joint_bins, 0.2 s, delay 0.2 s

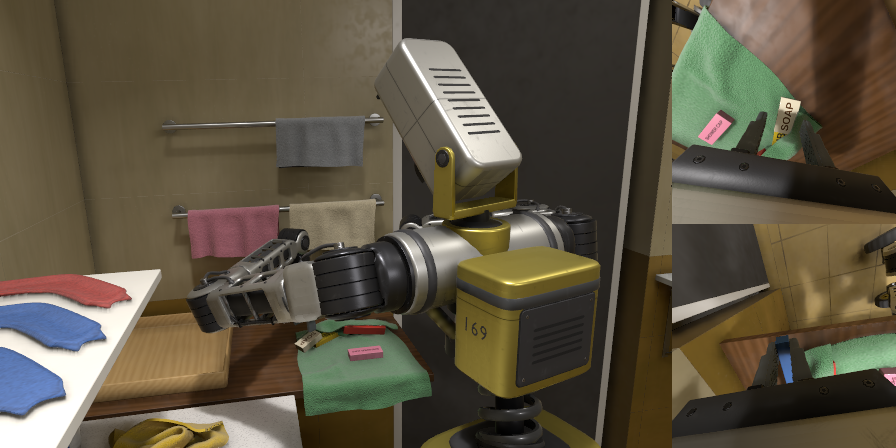R joints 82 39 -90 93 76 -79 -20, 513 -171 71, 18 1 -98, -95 26 -17, 17. L joints 68 32 -68 91 73 -95 -20, 486 129 78, 3 -9 -100, 96 28 0, 47. Torso joints 412. Base. Camera -528 501 571, 89 -41 -23, -42 -91 -3

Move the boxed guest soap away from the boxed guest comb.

128 128 128 128 128 128 128 24 127 129 129 128 128 130 127 108 128 128 128 128
